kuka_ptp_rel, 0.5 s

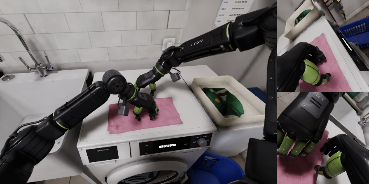R joints -48 146 24 95 -2 40 94, 487 -183 912, 0 3 -100, 20 98 3, 39, tips 15 20 124, 21 74 125, 4 74 125, -12 74 122, -28 76 109. L joints 67 2 -64 90 77 -78 -20, 386 -151 891, 0 0 -100, 14 99 0, 39, tips 15 -20 124, 21 -74 125, 4 -74 125, -13 -74 122, -28 -77 109. Torso joints 341. Base. Head -18 42. Camera 103 -28 1317, 71 -23 -67, -31 -95 0

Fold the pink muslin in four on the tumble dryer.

R: PTP_REL {A1 -5.87, A2 -0.07, A3 4.40, A4 -1.21, A5 -5.46, A6 -1.28, A7 1.61}
R: GRIP(38.8)
L: PTP_REL {A1 -1.38, A2 0.12, A3 -0.96, A4 -0.28, A5 -1.04, A6 1.21, A7 -0.74}
L: GRIP(39.3)
SET_torso({t1 1.1})
